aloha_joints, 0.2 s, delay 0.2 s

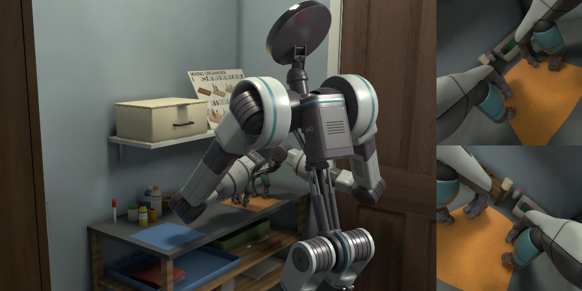R joints 34 34 -19 106 38 -71 0, 677 -240 21, -1 -2 -100, 90 43 -2, 29, tips 22 33 154, 30 82 155, 6 82 154. L joints 54 16 -64 106 5 -93 67, 617 -101 21, 0 0 -100, -100 -6 0, 29, tips 21 -33 153, 29 -82 154, 6 -83 154. Torso joints 511. Base. Camera -1296 1068 718, 86 -47 -19, -48 -88 0
[0.946, 0.277, -1.112, 1.853, 0.085, -1.627, 1.172, 0.24, 0.021, -0.033, 0.153, 0.029, -0.082, 0.154, 0.006, -0.083, 0.154, 0.594, 0.597, -0.329, 1.851, 0.668, -1.240, -0.007, 0.24, 0.022, 0.033, 0.154, 0.030, 0.082, 0.155, 0.006, 0.082, 0.154, 0.511, 0.000, 0.000, 0.000]

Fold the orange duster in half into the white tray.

[0.944, 0.277, -1.113, 1.848, 0.082, -1.622, 1.173, 0.24, 0.021, -0.033, 0.153, 0.030, -0.082, 0.155, 0.006, -0.083, 0.154, 0.592, 0.596, -0.329, 1.848, 0.667, -1.235, -0.009, 0.24, 0.022, 0.034, 0.154, 0.030, 0.082, 0.155, 0.006, 0.082, 0.154, 0.511, 0.000, 0.000, 0.000]
